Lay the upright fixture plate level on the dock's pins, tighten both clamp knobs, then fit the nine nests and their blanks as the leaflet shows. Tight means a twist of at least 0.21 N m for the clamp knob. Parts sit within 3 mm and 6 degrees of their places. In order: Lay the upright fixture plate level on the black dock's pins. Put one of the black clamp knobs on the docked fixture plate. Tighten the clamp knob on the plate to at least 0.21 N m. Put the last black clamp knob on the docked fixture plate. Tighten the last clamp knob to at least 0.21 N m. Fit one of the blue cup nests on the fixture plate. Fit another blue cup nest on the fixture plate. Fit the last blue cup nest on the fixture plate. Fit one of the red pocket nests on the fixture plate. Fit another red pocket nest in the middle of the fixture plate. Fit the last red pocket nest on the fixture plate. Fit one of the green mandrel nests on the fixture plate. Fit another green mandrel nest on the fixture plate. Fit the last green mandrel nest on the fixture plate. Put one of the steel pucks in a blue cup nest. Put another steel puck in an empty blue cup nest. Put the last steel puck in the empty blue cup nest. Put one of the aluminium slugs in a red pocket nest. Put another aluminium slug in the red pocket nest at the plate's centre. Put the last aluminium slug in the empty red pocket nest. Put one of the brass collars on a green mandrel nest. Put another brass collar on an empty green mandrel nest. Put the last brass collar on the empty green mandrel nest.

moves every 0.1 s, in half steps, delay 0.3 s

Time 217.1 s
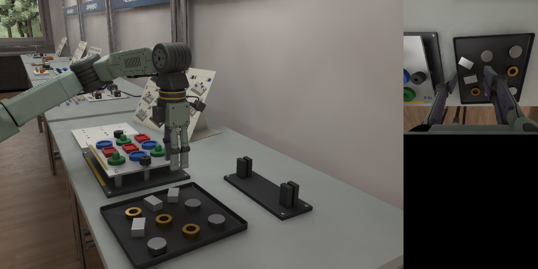C518 R487580444499600500547500412054e422535501

R503532498
R498514501
R500504500
hold
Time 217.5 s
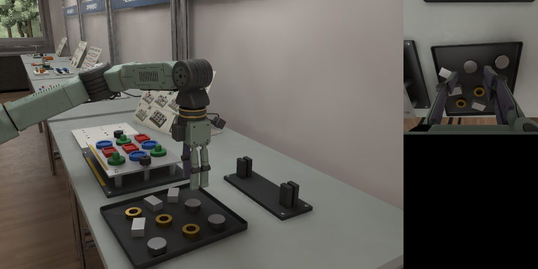C518 R495590439499600500547501412054e427540497

hold
R500516500
R498534501
R499546503
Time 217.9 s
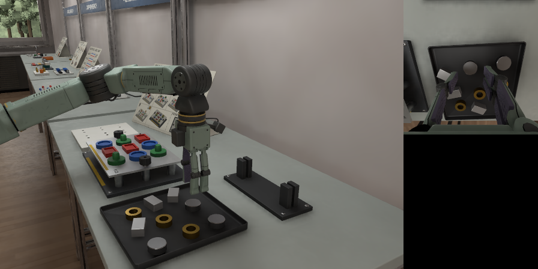C518 R495591439500600500547500412054e427541497

R501548502
R500540500
R500530500
R498516501
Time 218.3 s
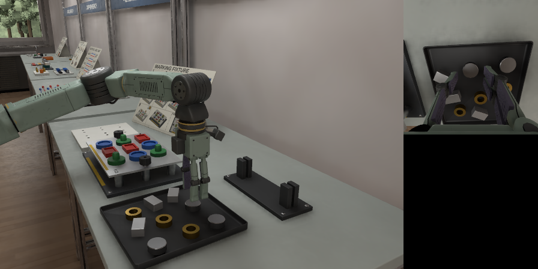C518 R495597439500600500547500412054e427543498

hold
hold
R502498499500498500474
hold
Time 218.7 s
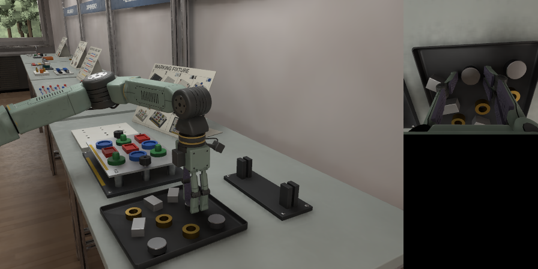C518 R495604439500600500547500412054e427546499

R500500500
hold
hold
hold
